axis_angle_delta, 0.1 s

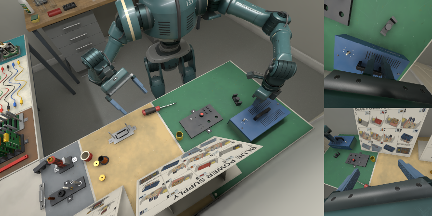R 432 -294 257, 63 43 -64, 57 -82 1, 110. L 543 239 107, 1 0 -100, -35 94 0, 20. Base. Camera 800 -251 747, -52 8 -85, 31 95 -9

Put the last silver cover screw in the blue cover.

right position: 0.0 0.0 0.0
left position: -1.2 -5.8 -1.0; rotation: -0.12 0.04 0.99 4.0
base: 0.0 0.0 0.0
